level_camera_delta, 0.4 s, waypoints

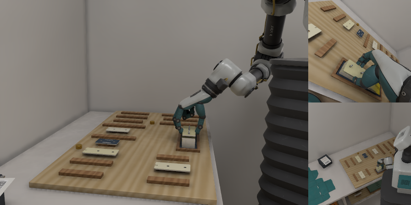R 122 272 907, -2 100 0, -99 -2 15, 36, tips 15 21 124, 24 72 126, 6 72 125, -10 43 56, -22 42 51. Base. Camera 341, 0 20 98, 100 -2 0

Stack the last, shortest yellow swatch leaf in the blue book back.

R500505500500500500485t502523494i498487497m499489496r500499500l500500500 B500500500
